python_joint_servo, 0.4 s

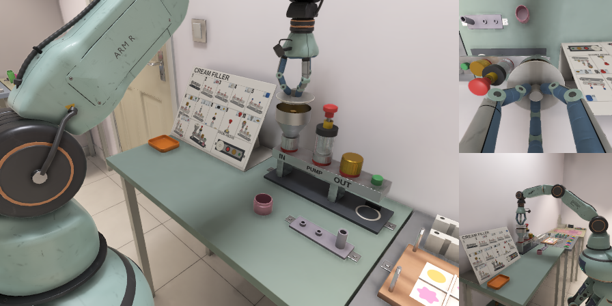R joints 22 39 54 2 79 -60, 579 -229 288, 0 -1 -100, 79 61 0, 18, tips 0 -17 147, 15 9 147, -15 9 146. Torso joints 285. Base. Camera -219 -379 519, 81 35 -48, 40 -92 0
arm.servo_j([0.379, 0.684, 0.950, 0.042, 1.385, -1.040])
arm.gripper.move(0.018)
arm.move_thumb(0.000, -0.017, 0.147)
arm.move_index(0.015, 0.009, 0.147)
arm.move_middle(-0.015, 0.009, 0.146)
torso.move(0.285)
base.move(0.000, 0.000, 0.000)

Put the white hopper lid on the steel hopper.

arm.servo_j([0.378, 0.681, 0.984, 0.043, 1.352, -1.040])
arm.gripper.move(0.003)
arm.move_thumb(0.000, -0.006, 0.141)
arm.move_index(0.001, 0.000, 0.139)
arm.move_middle(-0.001, 0.000, 0.139)
